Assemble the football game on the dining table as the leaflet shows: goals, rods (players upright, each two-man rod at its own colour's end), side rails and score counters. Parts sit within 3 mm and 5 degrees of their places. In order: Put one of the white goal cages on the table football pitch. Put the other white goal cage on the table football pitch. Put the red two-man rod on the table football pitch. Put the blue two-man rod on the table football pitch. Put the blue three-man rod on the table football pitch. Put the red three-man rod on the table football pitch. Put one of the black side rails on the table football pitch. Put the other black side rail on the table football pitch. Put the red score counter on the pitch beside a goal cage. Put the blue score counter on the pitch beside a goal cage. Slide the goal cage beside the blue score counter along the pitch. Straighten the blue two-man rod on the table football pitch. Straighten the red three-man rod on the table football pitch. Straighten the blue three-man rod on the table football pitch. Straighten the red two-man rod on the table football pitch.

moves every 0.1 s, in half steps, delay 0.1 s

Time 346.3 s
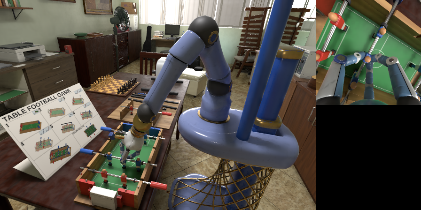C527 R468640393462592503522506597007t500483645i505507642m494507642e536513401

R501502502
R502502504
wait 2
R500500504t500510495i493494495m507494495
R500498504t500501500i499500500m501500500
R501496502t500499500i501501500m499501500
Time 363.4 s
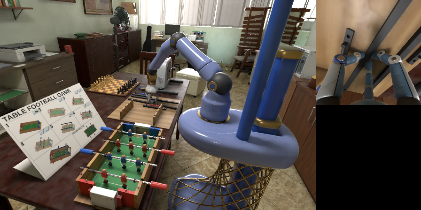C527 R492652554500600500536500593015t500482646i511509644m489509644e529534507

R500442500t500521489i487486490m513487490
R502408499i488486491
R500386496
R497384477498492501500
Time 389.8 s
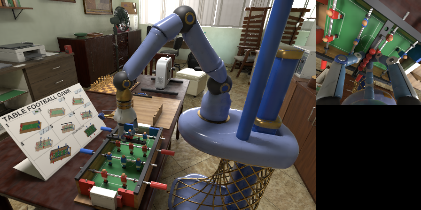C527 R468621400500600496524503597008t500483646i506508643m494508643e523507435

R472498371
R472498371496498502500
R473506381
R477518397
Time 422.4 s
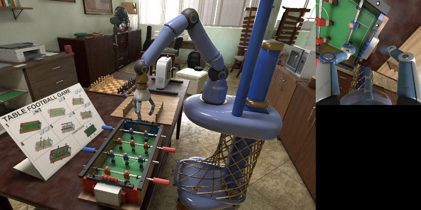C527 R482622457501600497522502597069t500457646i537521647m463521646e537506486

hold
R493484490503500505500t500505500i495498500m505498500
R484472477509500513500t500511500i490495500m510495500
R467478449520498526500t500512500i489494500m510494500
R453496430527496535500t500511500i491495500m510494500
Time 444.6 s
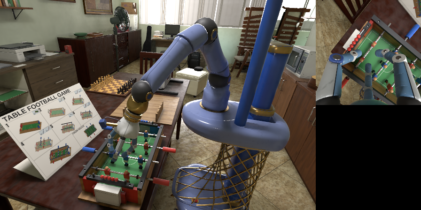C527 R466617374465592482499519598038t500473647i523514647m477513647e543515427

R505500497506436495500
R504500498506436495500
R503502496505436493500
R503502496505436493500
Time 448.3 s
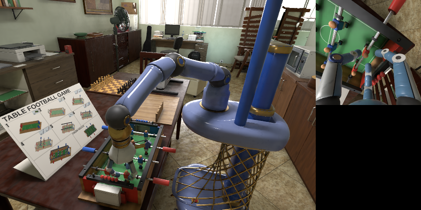C527 R474635369502600508479508403038t500473647i523514647m477513647e516547428

R501518502
R501508502
hold
hold
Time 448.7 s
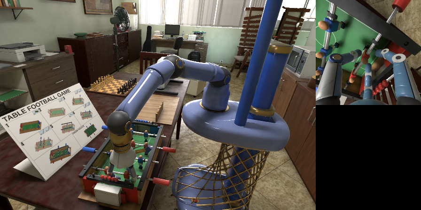C527 R474640369501600507478507403038t500473647i523514647m477513647e516549428

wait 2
Rt500503500i498498500m503499500
Rt500509500i493495500m507496500
R502498499t500513500i490494500m511494500
Rt500507500i494497500m506497500
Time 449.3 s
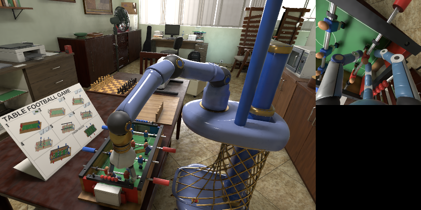C527 R474640369501600507478507403028t500479647i519511647m481511647e516549428

Rt500504497i495497497m505497497
Rt500510493i488493492m511493492
Rt500518489i481489486m519489486
Rt500519489m517490487
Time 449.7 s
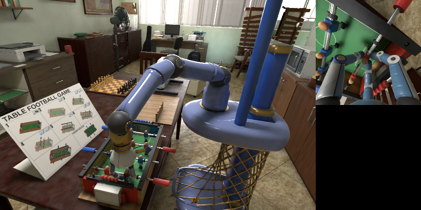C527 R474640369501600507478507403012t500481646i509507643m490507643e516549428

Rt500522489i489489492m517488488
Ri495489496
Rm517487488
Rt500522488i496488495
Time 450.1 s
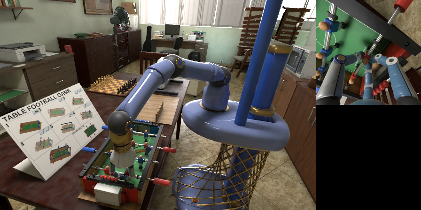C527 R474640369501600507478507403009t500482646i503507641m491507643e516548428

hold
R499500498502500499500t500521489i497487495m516486487
R499502498505500497500
R499506498509500495500
R499506498509500495500t499522488i498487496m516486487
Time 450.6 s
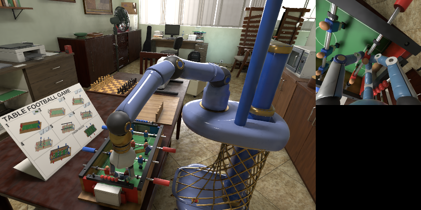C527 R474640369503600510478510403008t500482646i503506641m491506643e516552426

R499504498
R499502498504500500500t499522488i499486496m515485487
hold
hold
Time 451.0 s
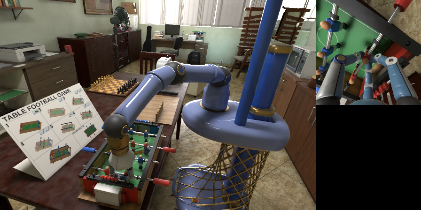C527 R474641369504599513478514403008t500482646i504506641m491506643e517555424

Rt499522488i501486497
Rt499517491i498493498m512490491
R500500500t500506497i500496499m504496497
R500498500t500499500i501500500m499500500
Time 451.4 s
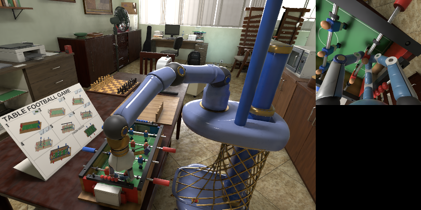C527 R474641369504599514478515404009t500481646i504506641m491506643e517555423

R500496500t500499500i501501500m499501500
Rt500499500i502501500m498501500
R500496500t500499500i503501500m498501500
Rt500495500i508504502m493503501
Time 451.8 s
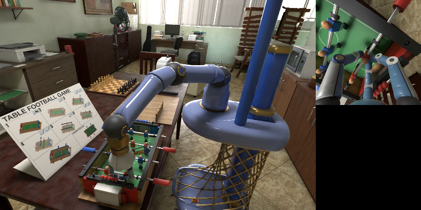C527 R473640369504599514478515404014t500478647i506507641m489508644e517555423

Rt500492500i514506504m490505502
Rt500494500i514505504m490505502
Rt500498500i511503503
Rm496502501
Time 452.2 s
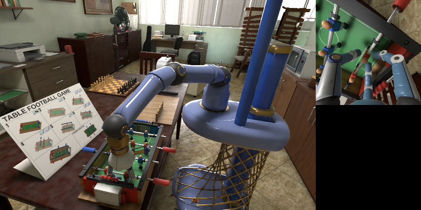C527 R473640369504599514478515403034t500471647i519512645m479512646e517555423

R500490500t500497500i507503501m495503501
R500464500t500491500i510506501m491505501
R504432503498500501500t500486500i514508501m487507500
R509400509493500504500t500484500i515509500m485509500
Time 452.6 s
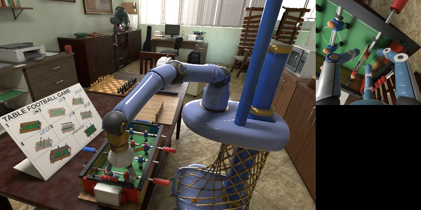C527 R474633369504599514478514403056t500463647i531518647m470518647e518550425

R516388519485498510500t500483500i516509500m484509500
R530402532476498519500t500483500i516509500m484509500
R541422540470500524500t500483500i516509500m484509500e541356607
R545434544467500524500t500486500i513507500m487508500e556374604
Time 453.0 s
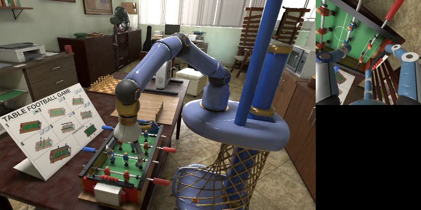C527 R478615373493600500478499402095t500444647i548528647m453527647e521529436

R542444543467498524500
R536458535473498518500
R524474524483498511500
R510488511491500505500
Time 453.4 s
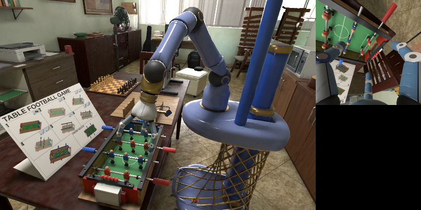C527 R486603381476595478482473405118t500433647i558533647m442534647e536504456

R504496503
hold
hold
hold
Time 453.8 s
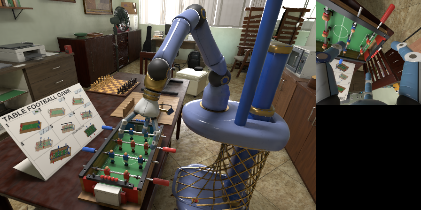C527 R486603381476594477482472406118t500433647i558533647m442534647e538503457

R500502527503500501500
R501504558
R503504593505500502500
R505506614508502503500
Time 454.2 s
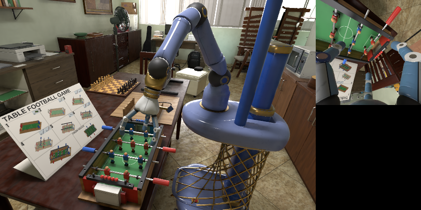C527 R486603389475594478482473405118t500433647i558533647m442534647e539501460

R506508625510502502500
R506508630511502499500
R505508632511502499500
R506506630512502501500
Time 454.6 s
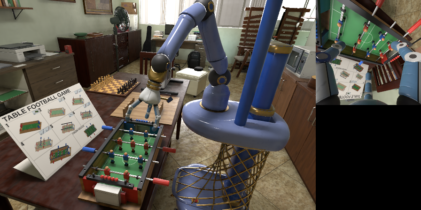C527 R487605419473595485481479404118t500433647i558533647m442534647e551494472

R512506629512502501500
R515508630509502500500
R517508630508500498500
R519506629510500497500
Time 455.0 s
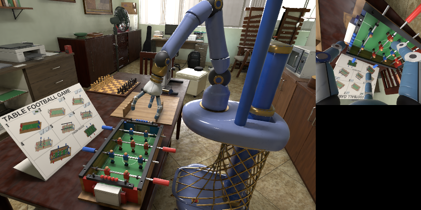C527 R489606443473596490480484403118t500433647i558533647m442534647e559491476

R523506628510502497500
R525506627509502495500
R527506628509502495500
R532506628509502495500
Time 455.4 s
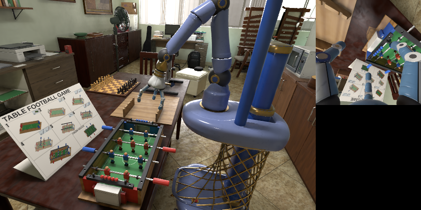C527 R495608474475597496479490403118t500433647i558533647m442534647e568489479

R534504624507502496500
R537504625506500495500
R535504626508500494500
R535506626508502494500
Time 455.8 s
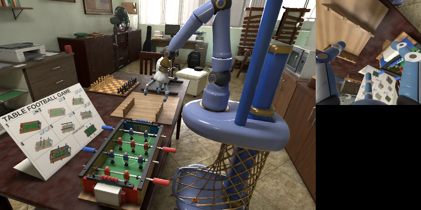C527 R502609501478597500479495402118t500433647i558533647m442534647e570489483

R534520620508502494500e497510555
R531536608
R523560580505502497500
R514578549
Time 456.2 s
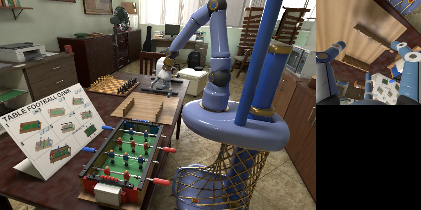C527 R509617523480598503478499402118t500433647i558533647m442534647e568493498

R504576521504500498500
R501560506
R500538500
R499522498
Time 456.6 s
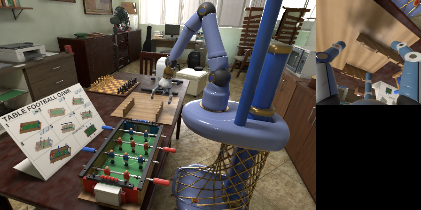C527 R510630526481598504478500402118t500433647i558533647m442534647e561498506

R499510498
R498506501
hold
R500500500
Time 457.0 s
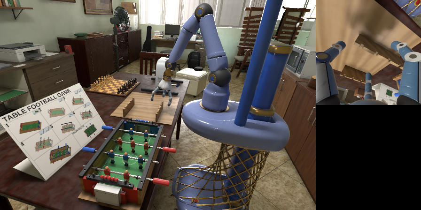C527 R510632526481598505478500402118t500433647i558533647m442534647e558499508

hold
hold
R499520498
R499542498
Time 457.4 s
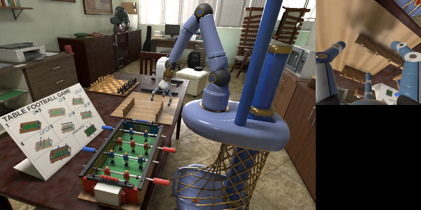C527 R510632526481598505478500402118t500433647i558533647m442534647e558499507

R498550496
R499546494
R499530489500500500500
R499514485
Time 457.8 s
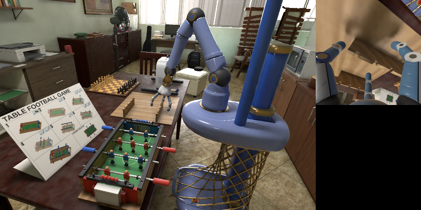C527 R509642525481598504478500402118t500433647i558533647m442534647e550504511

R498502483
R497500481
R497500481
R496500479t500504500
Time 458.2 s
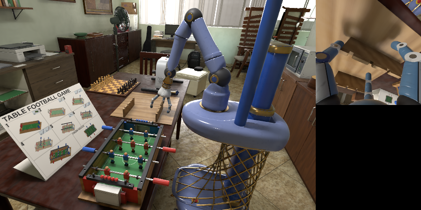C527 R509643521481598504478500403120t500429646i558533647m442534647e546505509

R496498479t500505500
R496498479t500506500
R496500479
R496500479t500506501
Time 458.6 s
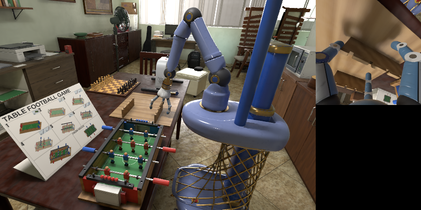C527 R508643517481598504478500403119t500431646i558533647m442534647e545504506

R496500484t500505501
R496498488
Rt500505501
R498500496t500506501
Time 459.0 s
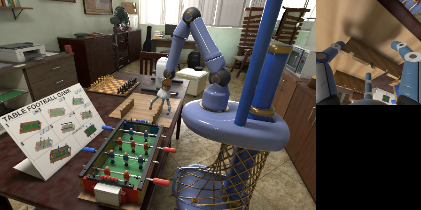C527 R508643514481598505478500403118t500432646i558533647m442534647e543504503

R499500498
hold
hold
R502480508
R504456516
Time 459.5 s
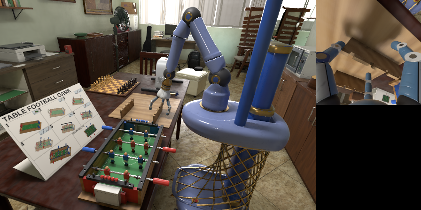C527 R508643514482598504478500403118t500433646i558533647m442534647e543504503

R505424518
R503398514t500499500
R504384516t500496500
R505382518
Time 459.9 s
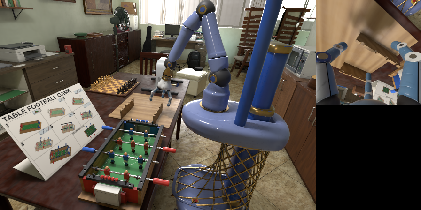C527 R508625518481598505478501403116t500436647i558533647m442534647e559496501

R504400516
R502422513497500499500
R500450509
R500472504
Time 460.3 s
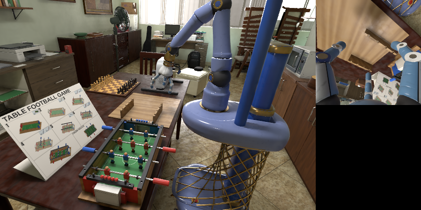C527 R509606521481598505477500403118t500433647i558533647m442534647e572490487

R499486503
hold
hold
hold
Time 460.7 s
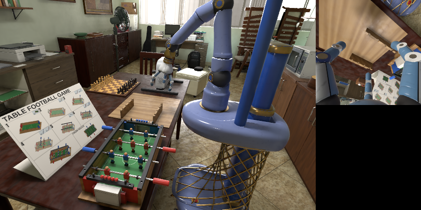C527 R509603521481598504478500403118t500433647i558533647m442534647e574489485

hold
hold
hold
hold
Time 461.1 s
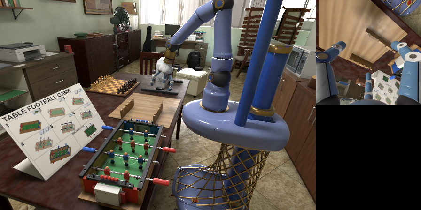C527 R509603521481598504478500403118t500433647i558533647m442534647e574489485

hold
hold
hold
hold
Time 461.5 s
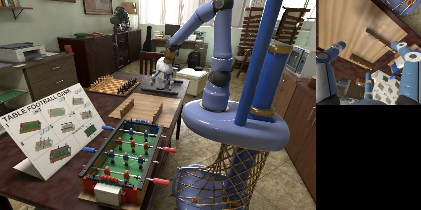C527 R509603521481598504478500403118t500433647i558533647m442534647e574489485

done
